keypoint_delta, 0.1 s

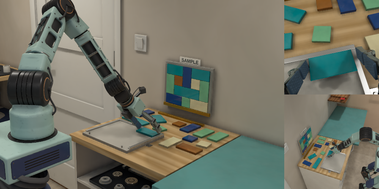R 37 600 1549, 49 77 40, 73 -11 -67, 105. Base. Camera 640, 0 28 96, 100 -2 0

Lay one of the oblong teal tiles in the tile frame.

R497493502505500497498501503 B500500500
